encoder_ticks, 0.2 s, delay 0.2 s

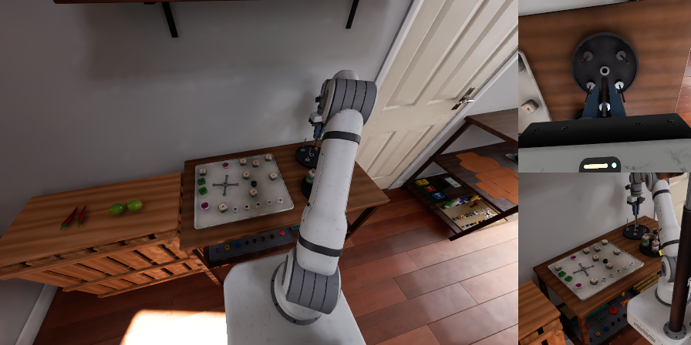R joints 28 42 71 0 67 -28, 633 -304 1009, 0 0 -100, 0 -100 0, 13. Torso joints 497. Base. Camera 1 133 1527, 65 -14 -74, -22 -98 0
2366,2521,2859,2048,2815,1727,13,497,0,0,2048

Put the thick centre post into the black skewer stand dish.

2366,2549,2898,2048,2746,1727,0,497,0,0,2048
